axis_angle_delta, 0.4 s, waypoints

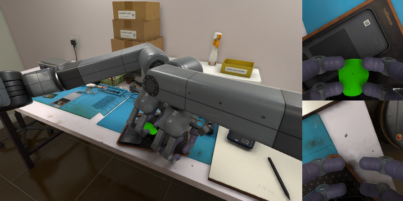R 532 173 14, 0 -3 -100, -100 1 0, 20, tips 22 -20 156, 22 19 156, -22 20 156, -22 -20 156. L 546 328 14, -1 12 -99, 99 10 0, 24, tips 22 22 155, 22 -21 155, -22 -23 156, -22 24 156. Camera 219 -45 422, 59 63 -50, 73 -68 1

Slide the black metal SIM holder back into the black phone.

right position: 0.2 -0.2 0.4; rotation: -0.16 0.14 0.98 0.4; gripper: 2.3; thumb: 0.0 -0.4 0.0; index: 0.0 0.4 0.0; middle: 0.0 0.4 0.0; ring: 0.0 -0.4 0.0
left position: 0.0 0.0 0.1; rotation: 0.89 -0.42 -0.21 0.3; gripper: 0.9; thumb: 0.0 -0.1 -0.2; index: 0.0 0.3 -0.2; middle: 0.0 0.7 -0.3; ring: 0.0 -0.7 -0.2
